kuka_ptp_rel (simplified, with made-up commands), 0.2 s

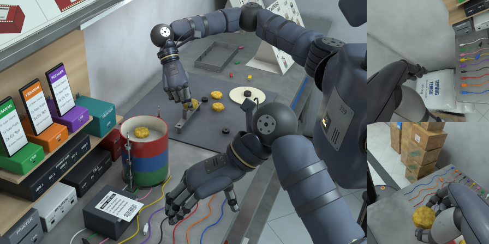R joints 96 65 -99 87 135 -89 -62, 441 -315 245, -35 1 -94, 2 100 1, 26, tips 16 17 125, 15 74 125, 6 43 69, -10 41 62, -21 39 56. L joints 75 61 -42 124 71 -102 50, 475 270 375, 0 0 -100, -100 0 0, 96, tips 15 12 123, 21 -106 124, 4 -106 125, -13 -107 122, -28 -104 102. Torso joints 788. Base. Camera 574 861 973, -8 -82 -56, -100 8 2

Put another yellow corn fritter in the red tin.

R: PTP_REL {A1 0.98, A2 -9.86, A3 -0.84, A4 -11.92, A5 1.98, A6 -4.65, A7 -4.29}
R: GRIP(11.0)
R: SET_thumb({thumb_x -0.3, thumb_y 1.0, thumb_z -0.8})
L: PTP_REL {A1 0.15, A2 -0.10, A3 0.01, A4 -0.19, A5 0.05, A6 -0.11, A7 -0.10}
SET_torso({t1 -1.2})
